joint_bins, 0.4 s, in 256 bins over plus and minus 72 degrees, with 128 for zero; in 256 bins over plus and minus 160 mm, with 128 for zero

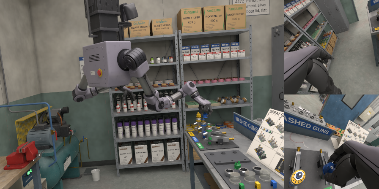R joints 28 -10 73 -45 -92 74, 569 -294 203, 0 0 -100, 26 -97 0, 23, tips 14 25 124, 22 64 126, 5 64 125, -12 43 56, -28 40 51. L joints -15 47 137 27 -76 34, 400 362 283, 0 0 -100, -100 0 0, 96, tips 15 12 123, 26 -105 124, 5 -106 125, -16 -106 122, -40 -102 103. Torso joints 654. Base. Camera -763 -1224 583, 63 76 -13, 76 -65 -8

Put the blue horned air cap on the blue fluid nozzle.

144 122 94 123 131 152 23 128 128 128 128 128 128 128 128 128 128 128 128 128 128 128 128 128 128 128 128 128 255 128 128 128 128 128 128 128 128 128 128 128 128 128 128 128 128 128 128 128
